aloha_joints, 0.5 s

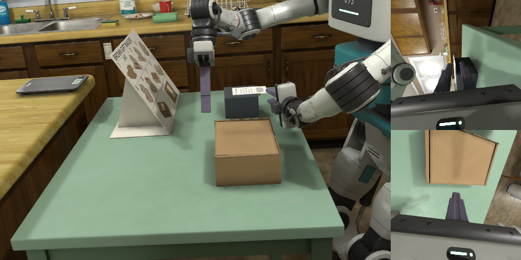R joints 76 10 -61 72 -107 88 -110, 566 35 146, 13 36 -93, 24 89 38, 0. L joints 71 21 -120 105 73 23 83, 306 -178 77, -2 -99 -10, -9 10 -99, 24. Torso joints 337. Base. Camera 802 1156 557, -16 -91 -38, -97 21 -8
[1.230, 0.375, -2.092, 1.839, 1.281, 0.403, 1.444, 0.19, 1.319, 0.174, -1.070, 1.249, -1.862, 1.532, -1.912, 0.00, 0.337, 0.000, 0.000, 0.000]

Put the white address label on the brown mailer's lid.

[1.181, 0.300, -2.036, 1.777, 1.321, 0.357, 1.406, 0.19, 1.319, 0.174, -1.070, 1.249, -1.863, 1.532, -1.912, 0.00, 0.337, 0.000, 0.000, 0.000]
